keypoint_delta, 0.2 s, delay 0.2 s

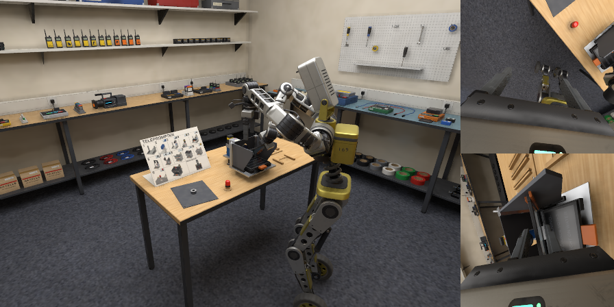R 202 679 1698, -16 66 73, 46 71 -54, 30. L 86 443 1267, -1 100 1, 33 0 94, 99. Base. Camera 874, 0 39 92, 100 1 0

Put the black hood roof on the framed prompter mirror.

R521456499512510497485511483 L456575526408489484533506544 B500500500
